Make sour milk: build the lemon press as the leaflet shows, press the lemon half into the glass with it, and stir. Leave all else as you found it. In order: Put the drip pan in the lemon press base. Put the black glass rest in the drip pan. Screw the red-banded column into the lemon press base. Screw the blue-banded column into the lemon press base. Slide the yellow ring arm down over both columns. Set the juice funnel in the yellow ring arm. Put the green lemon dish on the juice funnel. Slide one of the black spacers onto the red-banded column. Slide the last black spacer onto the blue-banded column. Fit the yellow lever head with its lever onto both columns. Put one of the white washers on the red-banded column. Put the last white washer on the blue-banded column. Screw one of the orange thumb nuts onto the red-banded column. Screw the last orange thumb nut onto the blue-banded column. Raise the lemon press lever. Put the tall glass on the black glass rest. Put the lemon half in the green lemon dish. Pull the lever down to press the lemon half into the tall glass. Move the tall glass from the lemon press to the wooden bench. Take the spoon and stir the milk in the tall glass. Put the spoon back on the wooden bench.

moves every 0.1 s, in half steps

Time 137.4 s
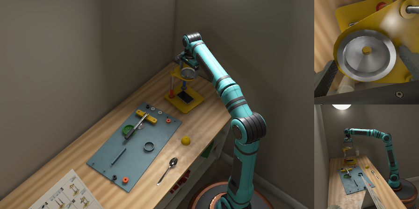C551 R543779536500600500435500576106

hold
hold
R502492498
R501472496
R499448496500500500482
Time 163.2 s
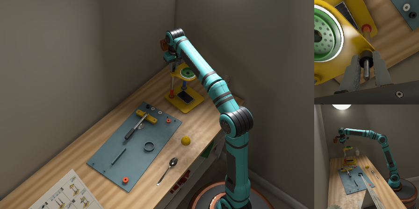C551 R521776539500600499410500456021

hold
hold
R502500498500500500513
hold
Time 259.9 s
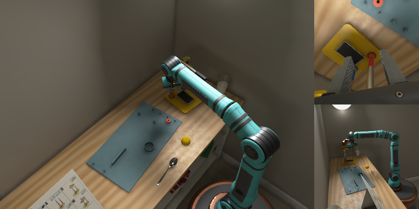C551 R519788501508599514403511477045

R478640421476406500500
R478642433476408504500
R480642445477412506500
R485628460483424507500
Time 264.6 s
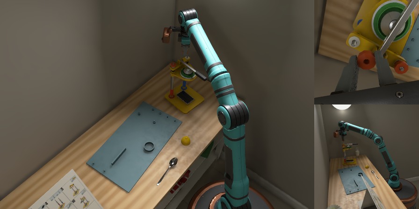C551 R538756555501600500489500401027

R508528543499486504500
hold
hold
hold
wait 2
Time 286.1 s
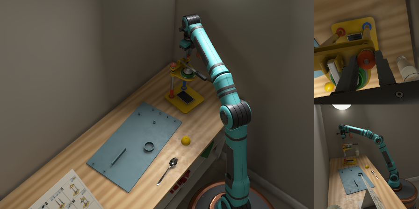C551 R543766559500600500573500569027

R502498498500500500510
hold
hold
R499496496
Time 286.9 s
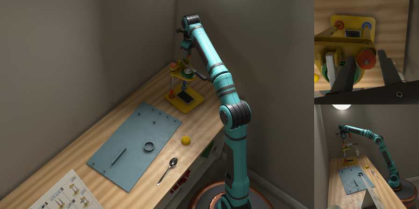C551 R543766559500600499546501589037

R500496498500360500500
R499496496502356500500
R499498496502356500500
R501498496500356500500
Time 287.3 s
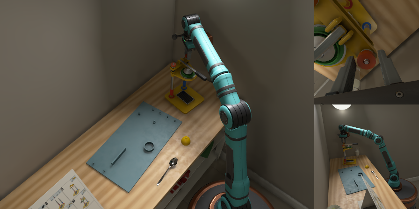C551 R543766558500600500466500594037

R502498498500356500500
R500498498500356500500
R500496498500354502500
R499496496500354502500
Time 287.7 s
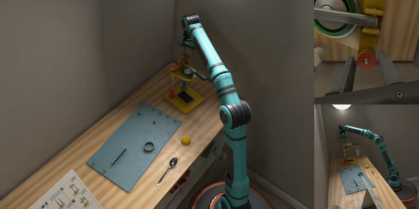C551 R543766558500600499407500537037

R499496496500356502500
R500498498502356500500
R502498498502356500500
R502498498500356500500
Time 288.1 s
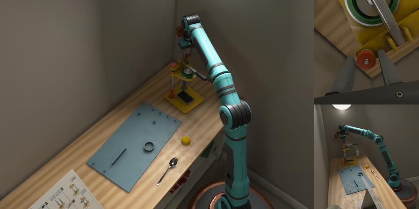C551 R543766558500600500410500456037

R502498498500356500500
R500498498500356500500
R499496496500356500500
R499496496498356500500
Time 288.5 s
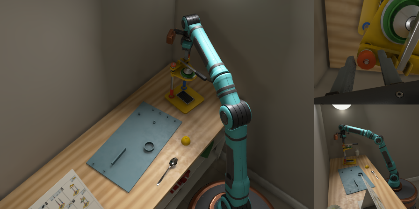C551 R543766558501600500472500404037

R500496498498356500500
R500498498498356500500
R500498498500356500500
R501498496500356500500
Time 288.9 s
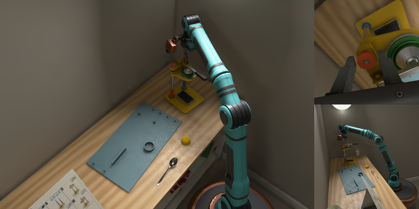C551 R543766558500600500553500415037

R502498498500354500500
R500498498500354500500
R500498498500366500500
R500496498500408500500
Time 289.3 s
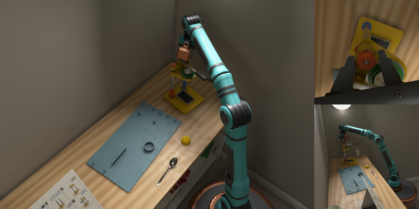C551 R543767558500600500598500480037

R500496498500452500500
hold
hold
R499498496
R501498496500500500477
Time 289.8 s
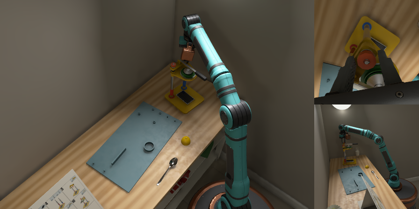C551 R543766559500600500600500493037

hold
hold
hold
hold
R500498498500530500500
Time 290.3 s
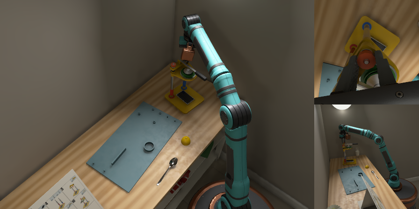C551 R543766558500600500600500493028

R500498498500574500500
R500498498500616500500
R502498498500636500500
R502498498500642500500
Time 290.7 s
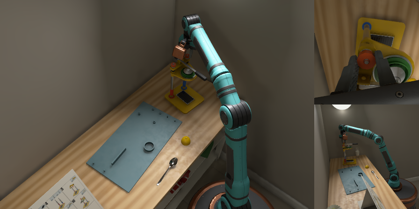C551 R543766558500600500582500443028

R501498496500644500500
R501498496500644500500
R501498496500644500500
R501498496500644500500
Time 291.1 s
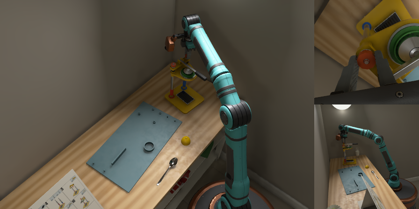C551 R543767558500600500513500401028

R501498496500644500500
R501498496500646500500
R501498496500646500500
R501498496500644500500
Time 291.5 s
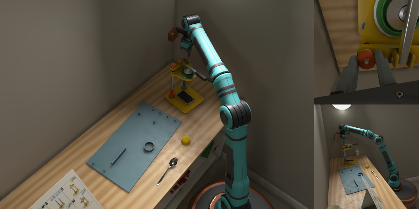C551 R543767558500600500435500424028

R501498496500644500500
R499498496500644500500
R499498496500644500500
R499498496500644500500
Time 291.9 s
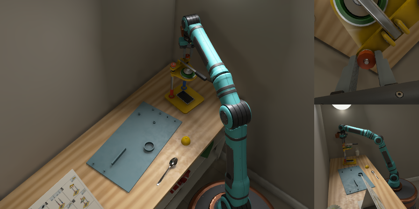C551 R543767558500600500400500497028

R499498496500644500500
R499498496500644500500
R499498496500644500500
R499498496500644500500
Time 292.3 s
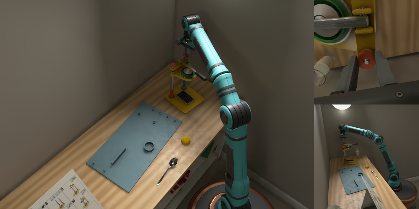C551 R543767558500600500431500572028

R499498496500646500500
R499498496500646500500
R499498496500644500500
R499498496500644500500
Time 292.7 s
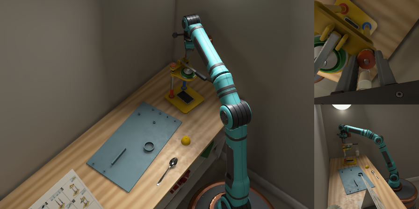C551 R543767558500600500508500600028

R500498498500644500500
R500498498500616500500
R500498498500570500500
hold
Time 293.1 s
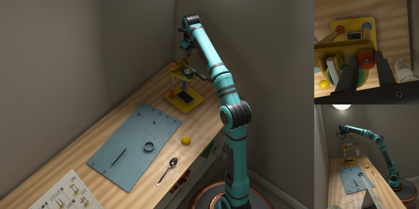C551 R543767558500600500570500572028

hold
hold
hold
R499498496500500500510
hold
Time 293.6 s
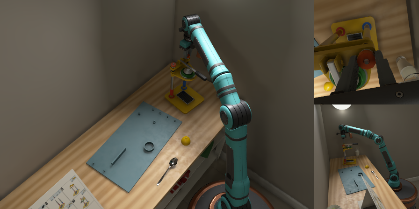C551 R543767558500600500572500569029

hold
R500496498
R500496498500490500500
R500496498500450500500
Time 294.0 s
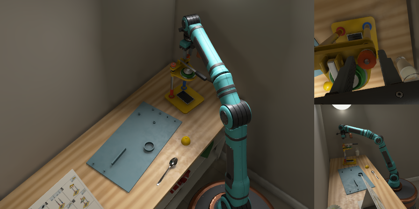C551 R542767558500600500570501571038

R502498498500406500500
R502498498500372500500
R502498498502360500500
R499498496502356500500
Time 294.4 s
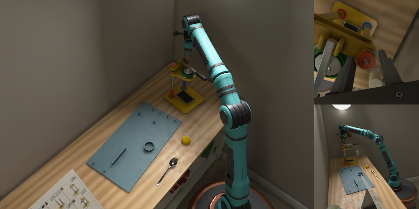C551 R543767559500600499507501600038

R499496496502356500500
R499496496500356500500
R500498498500356500500
R500498498500356500500
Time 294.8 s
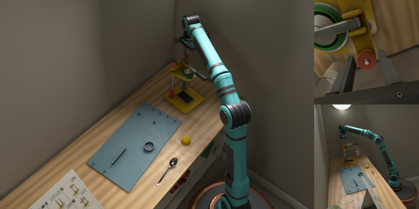C551 R543767558500600499431501572038

R500498498502356500500
R499496496502356500500
R501496496500356502500
R501496496500356500500
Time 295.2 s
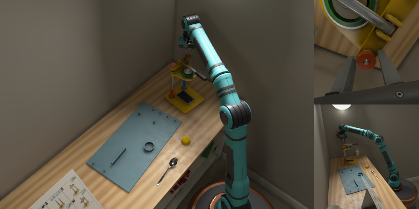C551 R543767558500600500400500497038

R502498498500356500500
R500498498500356500500
R500498498500356500500
R500498498500356502500
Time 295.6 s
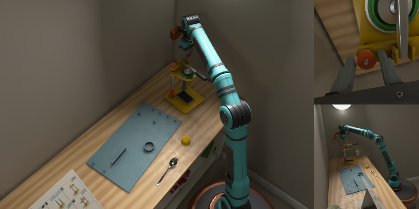C551 R543767558501600500435500424038

R500498498498356502500
R502496498498356500500
R500496498500356500500
R500498498500356500500
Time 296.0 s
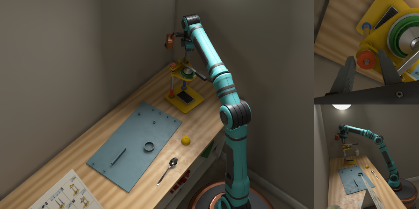C551 R543767558500600500513500401038

R499498496500356500500
R500498498500356500500
R500498498500356500500
R500496498500356500500
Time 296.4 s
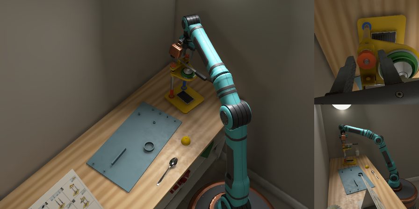C551 R543767558500600500583500444038

R501496496500366500500
R501496496500406500500
hold
R500498498500484498500
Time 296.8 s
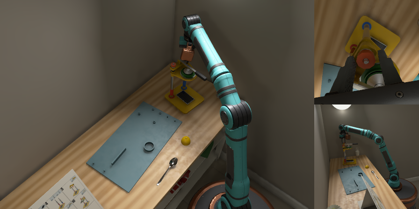C551 R543767558500600500600500492038

hold
hold
R500498498500500500477
hold
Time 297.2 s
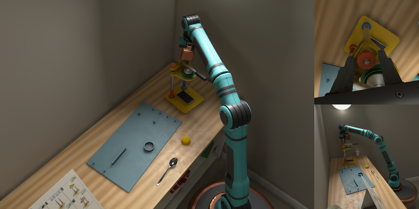C551 R543767558500600500600500492029

hold
hold
hold
R500498498500530500500
R500498498500574500500
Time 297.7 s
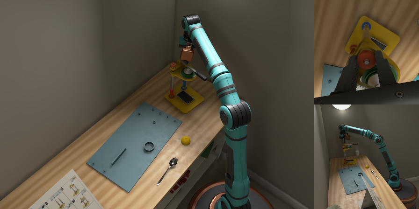C551 R543767558500600500599500485028

R500498498500616500500
R499498496500636500500
R501498496500642500500
R501498496500644500500
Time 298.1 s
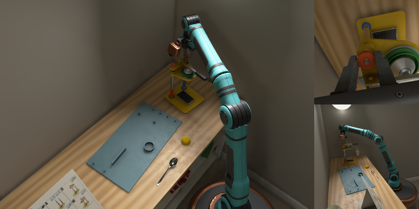C551 R543767558500600500561500420028

R502498498500644500500
R501498496500644500500
R501498496500644500500
R499498496500644500500
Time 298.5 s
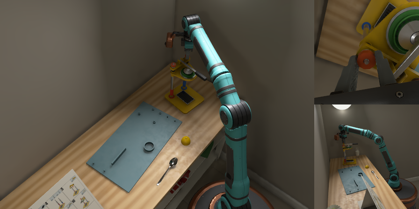C551 R543767558500600500482500402028

R499498496500644500500
R499498496500644500500
R501498496500644500500
R501498496500644500500
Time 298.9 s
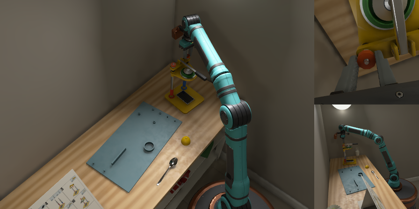C551 R543767558500600500415500448028

R501498496500644498500
R499498496500644498500
R499498496500644498500
R499498496500646500500
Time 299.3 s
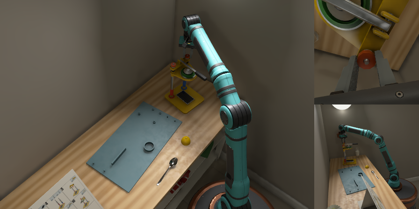C551 R543767559500600500404500528028

R499498496500646500500
R499498496500644500500
R499498496498644500500
R499498496498644500500
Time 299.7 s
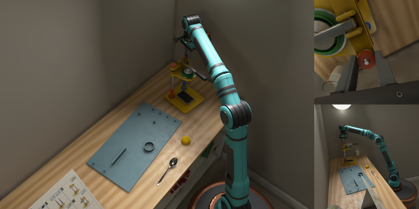C551 R543767558500600500457500590028

R499498496498644500500
R499498496500644500500
R499498496500644500500
R499498496498644500500
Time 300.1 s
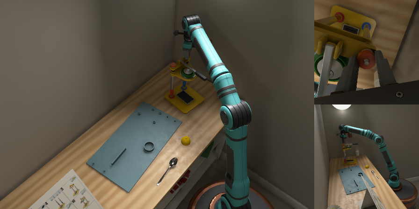C551 R543767558500600500538500592028

R500498498498616500500
R500498498498570500500
R500498498498530500500
hold
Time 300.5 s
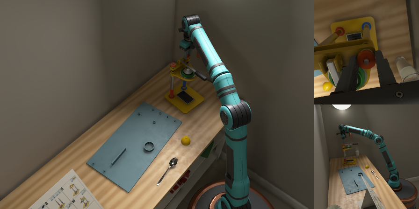C551 R543767558500600500572500570028

hold
hold
R500498498500502500510
hold
hold
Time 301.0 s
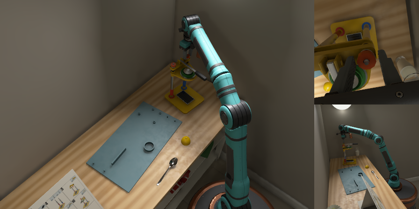C551 R543767558500600500572500569038

hold
R501496496500488500500
R499496496500448500500
R499496496500404500500
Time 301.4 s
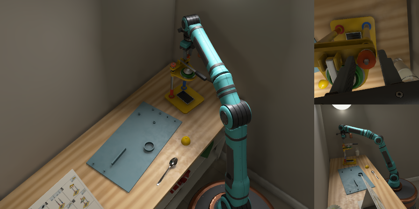C551 R543767558500600500561500579038

R500498498500372500500
R500498498500360500500
R500498498500358500500
R499496496500356500500
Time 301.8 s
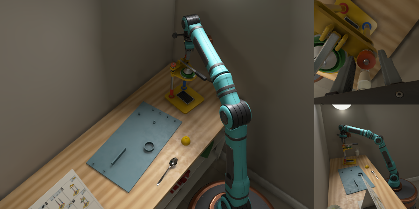C551 R543767558500600499486501599038

R499496496500356500500
R501498496500356500500
R502498498500356500500
R500498498500356502500
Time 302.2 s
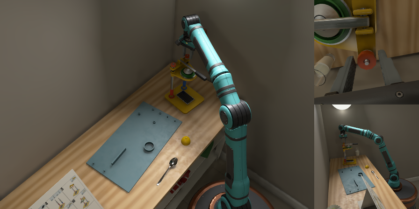C551 R543767558501600499417501556038

R500496498500356502500
R500498498500358502500
R501498496502382500500
R499498496502426500500
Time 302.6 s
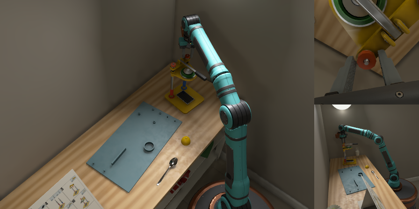C551 R543767558500600500401500483038

hold
R500496498
hold
hold
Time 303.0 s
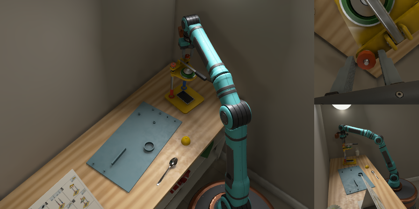C551 R543767558500600500403500475038

R502498498500500500476
hold
hold
hold
R500498498500508500500
